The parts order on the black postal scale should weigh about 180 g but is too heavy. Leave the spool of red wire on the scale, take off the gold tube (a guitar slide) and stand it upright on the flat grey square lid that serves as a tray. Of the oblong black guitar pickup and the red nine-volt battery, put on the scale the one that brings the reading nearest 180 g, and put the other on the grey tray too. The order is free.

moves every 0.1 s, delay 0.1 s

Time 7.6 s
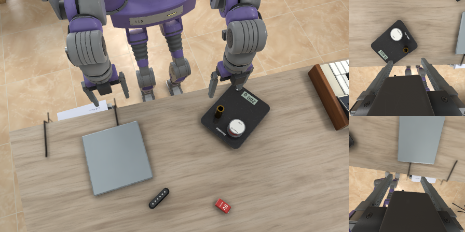C567 R458680339500600500405500469080e443584436 L542678346500600500405500469080e529592446

hold
R496500503500501500500 L500503500498501500500
R490500507500502500500 L500507501496502499500
R481500513500505500500 L501513503493503498500
R471500519500507500500 L501519504489504497470
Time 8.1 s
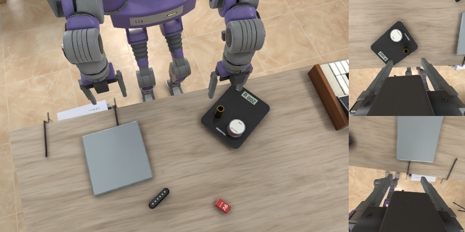C567 R455680341500600500404500472080e443583437 L542681346501600496404500471080e529591447

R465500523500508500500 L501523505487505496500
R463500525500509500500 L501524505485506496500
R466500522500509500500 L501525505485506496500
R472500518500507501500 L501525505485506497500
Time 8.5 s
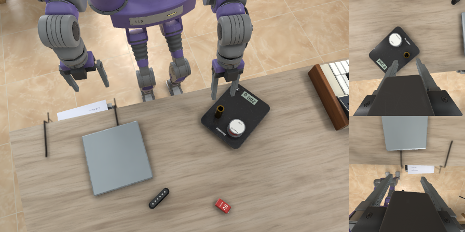C567 R439680351501600500401500484080e441581446 L543691348505597475402500479050e528587455

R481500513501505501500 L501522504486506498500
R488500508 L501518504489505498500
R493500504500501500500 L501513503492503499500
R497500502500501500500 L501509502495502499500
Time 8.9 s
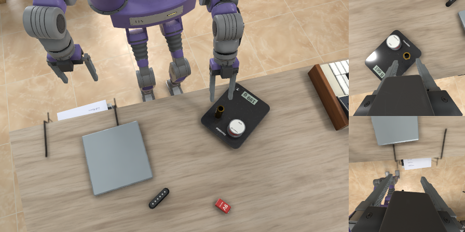C567 R432680356500600500400500491080e441580451 L543700350506590456401500487050e528586458

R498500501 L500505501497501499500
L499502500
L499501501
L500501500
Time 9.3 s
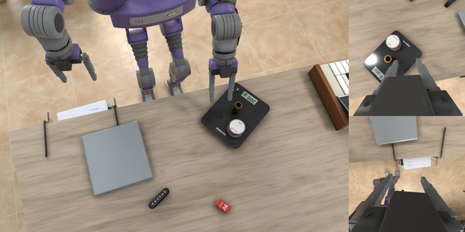C567 R431680356500600500400500491080e441580452 L543702350506588453401500488050e528586458

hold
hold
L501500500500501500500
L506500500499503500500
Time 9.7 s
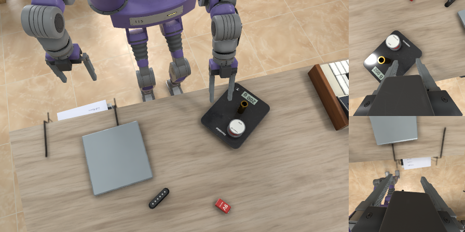C567 R431680356500600500400500491080e441580452 L543702350506588453401500489050e528586458

L514500500499506500500
L524500501500510500500
L531500501500514501500
L532501500500514501500
